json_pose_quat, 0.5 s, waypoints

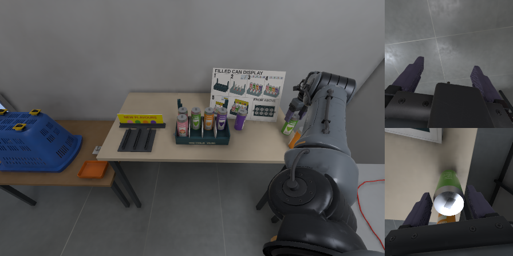R -97 -905 917, 0 0 -100, -83 -56 0, 68. L 584 153 746, 0 0 -100, 0 -100 0, 94. Base. Head -70 45. Camera 187 -76 1523, 24 -67 -71, -94 -34 0
{"right": {"position": [-0.097, -0.905, 0.917], "rotation": [0.001, -0.883, 0.469, -0.001], "gripper": 0.068}, "left": {"position": [0.584, 0.153, 0.746], "rotation": [0.000, 1.000, 0.000, 0.000], "gripper": 0.094}, "base": [0.000, 0.000, 0.000], "head": [-1.227, 0.784]}

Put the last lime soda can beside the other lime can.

{"right": {"position": [-0.097, -0.905, 0.915], "rotation": [0.000, -0.883, 0.469, -0.001], "gripper": 0.046}}
